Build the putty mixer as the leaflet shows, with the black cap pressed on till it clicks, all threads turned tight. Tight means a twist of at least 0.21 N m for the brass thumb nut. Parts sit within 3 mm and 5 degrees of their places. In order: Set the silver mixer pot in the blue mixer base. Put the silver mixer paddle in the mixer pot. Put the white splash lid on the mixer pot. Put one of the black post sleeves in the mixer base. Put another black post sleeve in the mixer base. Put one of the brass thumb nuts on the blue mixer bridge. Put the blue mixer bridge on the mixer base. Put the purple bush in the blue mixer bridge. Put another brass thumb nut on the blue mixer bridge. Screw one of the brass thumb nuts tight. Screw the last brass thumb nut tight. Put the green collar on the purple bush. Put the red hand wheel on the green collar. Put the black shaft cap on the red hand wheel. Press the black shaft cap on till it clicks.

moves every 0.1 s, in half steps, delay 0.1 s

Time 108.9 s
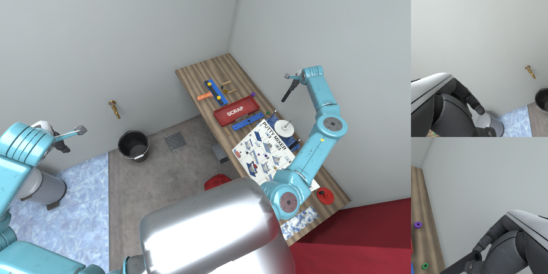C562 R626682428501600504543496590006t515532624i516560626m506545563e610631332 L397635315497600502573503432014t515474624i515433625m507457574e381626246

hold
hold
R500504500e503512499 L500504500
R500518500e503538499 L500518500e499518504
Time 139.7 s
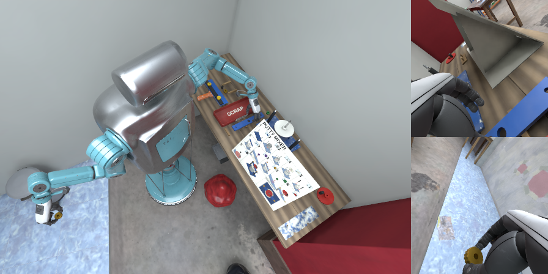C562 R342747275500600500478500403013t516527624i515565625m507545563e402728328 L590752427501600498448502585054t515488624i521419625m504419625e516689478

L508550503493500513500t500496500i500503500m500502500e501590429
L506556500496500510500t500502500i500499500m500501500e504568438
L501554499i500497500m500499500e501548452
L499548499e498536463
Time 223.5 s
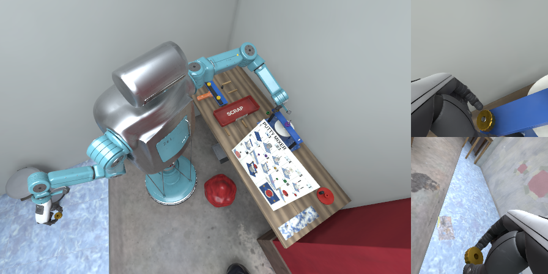C562 R342747274500600500478500403013t515527624i515565625m507545563e402728328 L628734430500600500433500426030t515484625i515423626m506456575e558658455

Lt500487500i500513500
Lt500489499i500508499
Lt500495499i500503499
Lt500495499i501509498m500500499
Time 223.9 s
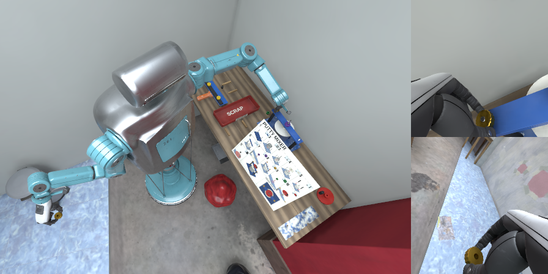C562 R342747274500600500478500403013t515527624i515565625m507545563e402728328 L628735430500600500433500426013t515472625i515432626m506456575e559658455

Lt501485495i503521494m500500497
Lt503474491i505530489
Lt503471489i506532487m500500497
L500498497500502500500m500500497
L501498496500516500500m500500497
L500498497500530500500m500500497
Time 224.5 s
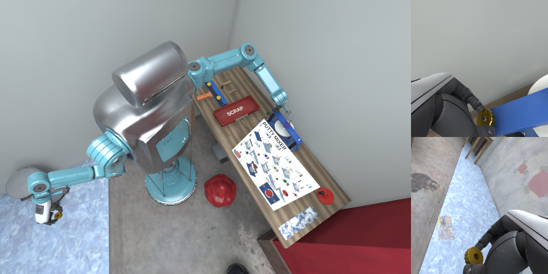C562 R342747275500600500478500403013t515527624i515565625m507545563e402728328 L628735430500600500433500426011t516471624i516435626m506456571e559658455

L499498499499530501500t502473490i505530488m500500497
L500498497499522501500t500474491i505528489m500500497
L501498496500516500500t499476491i505527489m500500497
L500498494499516499500t497477492i503527490m500500497
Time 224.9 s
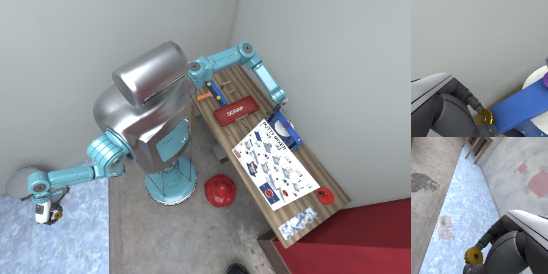C562 R342747275500600500478500403013t515527624i515565625m507545563e402728328 L628735431499600501421499439011t519471624i517435626m506456567e556658459

L500500500500500500500i501526490m500500497
Lm500499498
hold
Lm500499499
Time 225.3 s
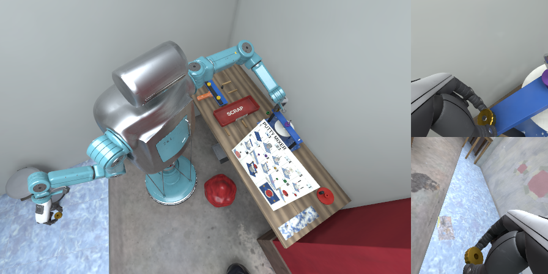C562 R342747275500600500478500403013t515527624i515565625m507545563e402728328 L628735431499600501420500440012t518472624i521435626m506456563e556658459

hold
Lt500478493
Lt500489497i499513496
Lt500501500i500499500
hold
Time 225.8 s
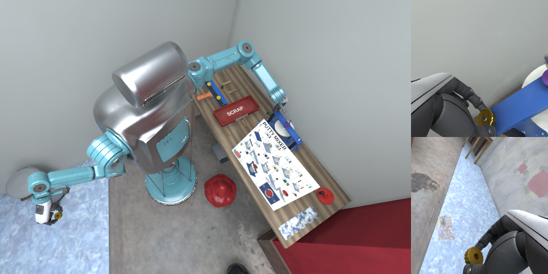C562 R342747275500600500478500403013t515527624i515565625m507545563e402728328 L628735431499600501420500440013t518472624i520435626m506455563e556658459

Lt500501500i501498500
Lt500502500i501499500
Lt500503500i501498500
L500500500t499509500i499491500m500501505
Lt498509500i496490499m500502507
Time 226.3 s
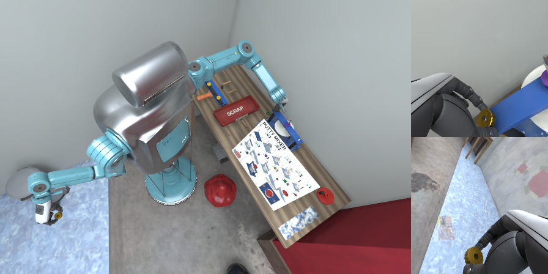C562 R342747275500600500478500403013t515527624i515565625m507545563e402728328 L628735431499600501420500441017t518475625i521431627m506455563e555658459

Li496493499m500501508
Li496498499m500500506
Lm500500505
Li498500500
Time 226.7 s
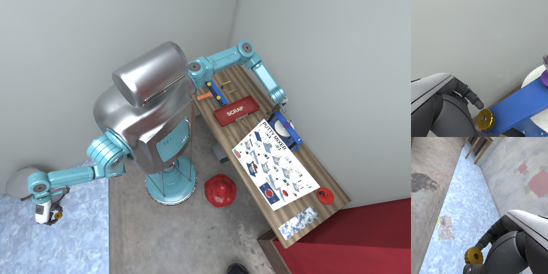C562 R342747274500600500478500403013t515527624i515565625m507545563e402728328 L628735430499600501420500441029t516483625i517422626m506456571e556658459

Li499500500
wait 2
L500500497t500496500i500504500
L500500494t500491500i500509500
L500500494t500488500i500512500
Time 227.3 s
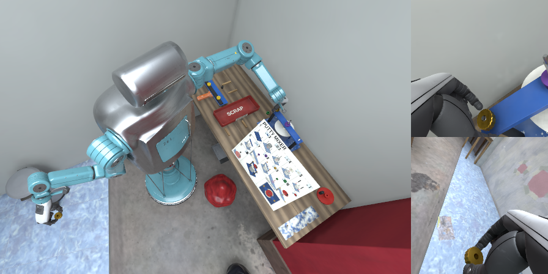C562 R342747274500600500478500403013t515527624i515565625m507545563e402728328 L628735430499600501420500441029t516483625i515423626m506457574e556658459

Lt499488500i500512500
Rt503515496 Lt499496499i500505499
Lt501491497i502512496m500500498
Lt502481493i504522492m500500497
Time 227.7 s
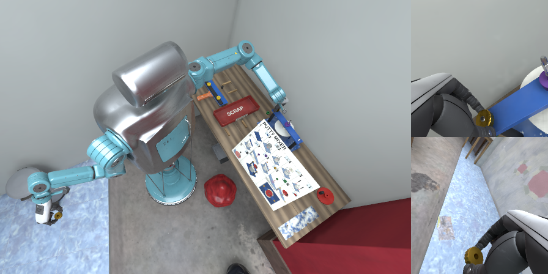C562 R343747275500600500478500403013t515527624i515565625m507545563e402728328 L628734430499600501420500441013t515472625i515432626m506457574e556658459

Lt503475490i505528489m500500497
L500498497t502476491m500500497
L501498496500502500500t501475490i501529488m500500497
L501498496500514500500m500500497
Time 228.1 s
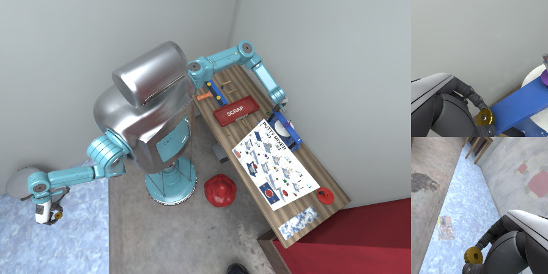C562 R342747275500600500478500403013t517527624i515565625m507545563e402728328 L627735430499600501420500440010t517470623i525435625m506456571e556658459

L499498501500526500500t505475490m500500497
L499498504500532500500t507475490m500500497
L499498504500534500500
L499498504500534500500t506475490m500500497
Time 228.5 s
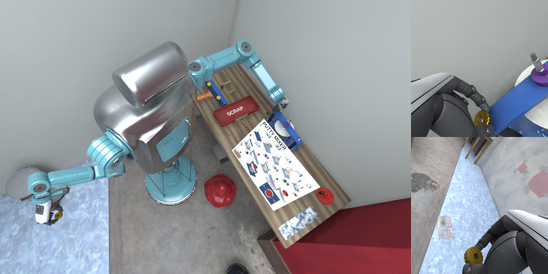C562 R343747275500600500478500403013t517527624i515565625m507545563e402728328 L628735429499600501412500452007t516469623i526438625m506456567e554658461

L497498503500534500500
L498500510501534501500t500477491i495520491m500499498
L498500516501534501500
L500500517500532500500
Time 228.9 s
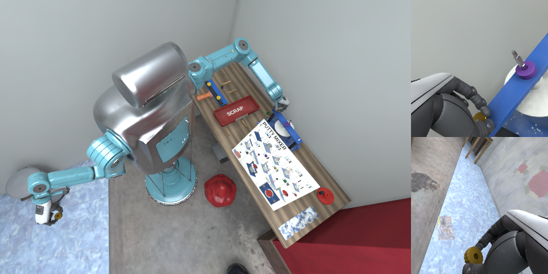C562 R342747274500600501478501403013t517527624i515565625m507545563e402728328 L628735428499600501403499476000t520463622i524446622m506456564e551659464

Rt500515496 L503498517500530500500t499481492i497508496m500499499
L505500517500532500500t498483494i497506498
L505500520503532500500t499486495i498504499
L504500527503530500500t500492498i500501501
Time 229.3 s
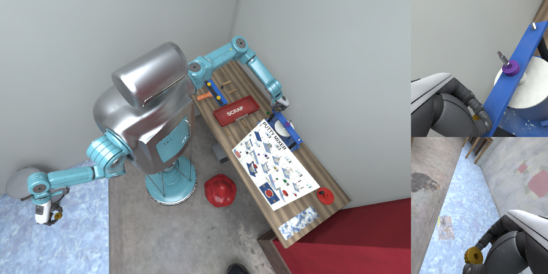C562 R342747274500600501478501403013t516527624i515565625m507545563e402728328 L627735426499600499400499500000t517460621i518454620m506455563e548659467

L504500527503530500500t499494499i499498502
L504500527503530500500t499497500i499496503
L505502528503532500500t499497500i498494503
L505502528503532500500t499497500m500501501
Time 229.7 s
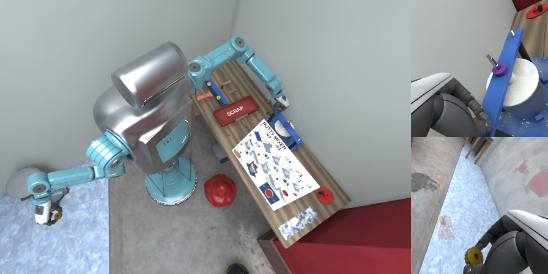C562 R342747274500600501478501403013t515527624i515565625m507545563e402728328 L627734426498600500403499523000t516463623i518454621m506455563e547659468

L507504530504532499500t499501500i498490503m500501503
L507504530504530499500i498489503m500501504
L507504527503530500500t499502500i498489503m500501504
L507506524501532499500t498503500m500501504
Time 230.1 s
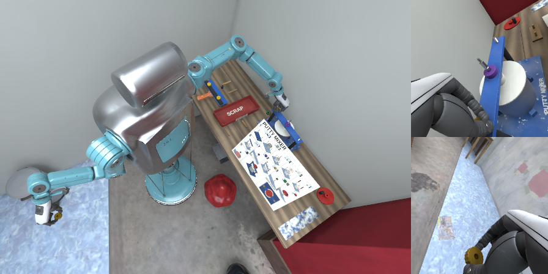C562 R342747274500600501478501403013t515527624i515565625m507545563e402728328 L627734427498600500411498545000t517464624i518449623m506456565e547659468

L507506521501532499500
L505504520501532499500t495499500i499503500m500500503
L504504518503532500500
L505504517503532500500i500504500m500500502
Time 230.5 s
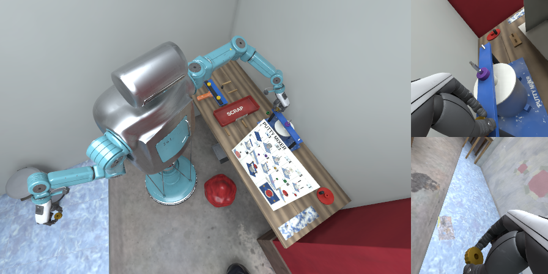C562 R342747274500600501478501403013t515527624i515565625m507545563e402728328 L627734428499600500423499564000t522463623i516441625m506457569e548659467

L505504517501532499500
L505504517501532499500t492501500m500500501
L507504516501534499500i500503499
L508504514501534499500m500500501
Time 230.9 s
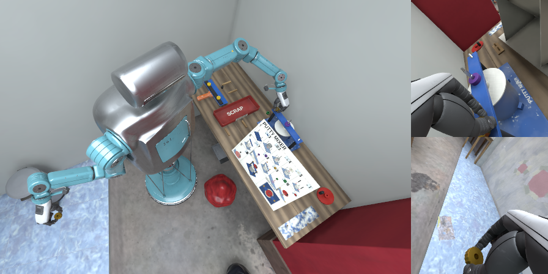C562 R342747274500600501478501403013t515527624i515565625m507545563e402728328 L627734428499600500440499580000t524462624i516441626m506457571e551659464

L508504514501532499500e525504471
L508504514501532499500e526504467
L508502514501530499500
Rt503515496 L508502511501520499500
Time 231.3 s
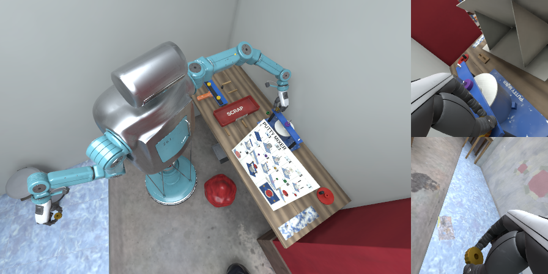C562 R342747274500600501478501403013t515527624i515565625m507545563e402728328 L627734429499600501461499592000t525462623i516440626m506457572e556660458

hold
hold
hold
Lt490499500i501508498
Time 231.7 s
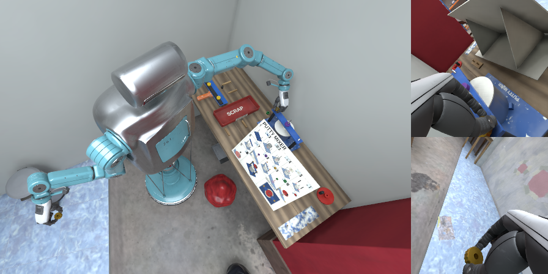C562 R342747274500600501478501403013t516527624i515565625m507545563e402728328 L627734429499600501469499595000t526461623i515440626m506457572e558661456

Lt491496499i502511497m500500497
Lt491495499
Lm500500497
Lt490496499m500500497
Lm500500497
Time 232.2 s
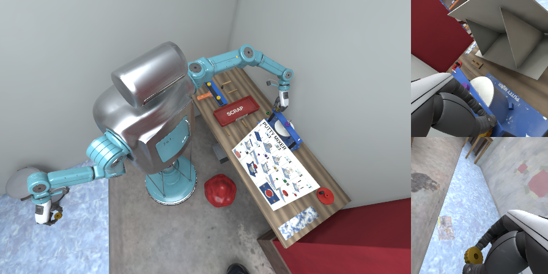C562 R342747274500600501478501403013t516527624i515565625m507545563e402728328 L627734429499600501469499595000t526460623i516441626m506456569e558661456

hold
L508500511m500500497
L508488511
L508474511
L508462509m500499498
